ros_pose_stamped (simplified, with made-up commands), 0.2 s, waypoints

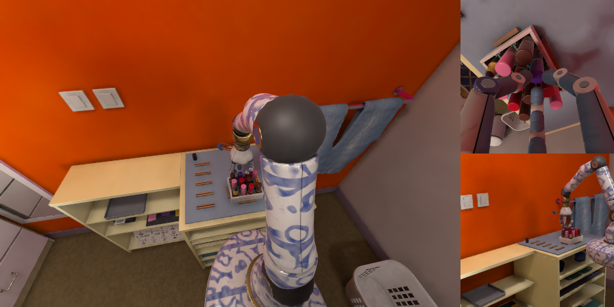R 456 14 960, 0 0 -100, 49 -87 0, 16, tips 0 -16 147, 14 8 147, -14 8 147. Base. Camera 18 137 1551, 67 -12 -73, -18 -98 0
pose: {position: {x: 0.4561, y: 0.0143, z: 0.9598}, orientation: {x: 0.967, y: 0.255, z: -0.001, w: 0.001}}
gripper: {position: 0.0160}
thumb: {thumb_x: 0.0000, thumb_y: -0.0159, thumb_z: 0.1465}
index: {index_x: 0.0139, index_y: 0.0078, index_z: 0.1465}
middle: {middle_x: -0.0139, middle_y: 0.0081, middle_z: 0.1466}
base: {forward: 0.0000, left: 0.0000, turn_left: 0.000}

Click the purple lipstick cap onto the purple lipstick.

pose: {position: {x: 0.4546, y: 0.0146, z: 0.9591}, orientation: {x: 0.967, y: 0.254, z: -0.001, w: 0.001}}
gripper: {position: 0.0028}
thumb: {thumb_x: 0.0000, thumb_y: -0.0119, thumb_z: 0.1465}
index: {index_x: 0.0099, index_y: 0.0058, index_z: 0.1465}
middle: {middle_x: -0.0099, middle_y: 0.0061, middle_z: 0.1466}
base: {forward: -0.0001, left: -0.0001, turn_left: 0.000}
